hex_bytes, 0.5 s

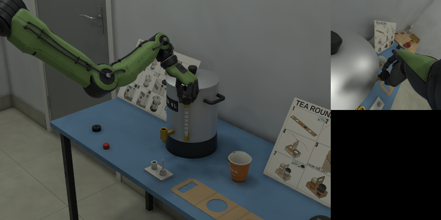R 70 758 1618, 1 100 1, 87 0 -49, 7, tips 2 32 123, 24 64 125, 7 45 69, -10 41 62. Base. Camera 1026, 0 44 90, 100 1 0

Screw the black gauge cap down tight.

800800800800800800FF17F27878097C486D8118008008008008008007FF8007FE
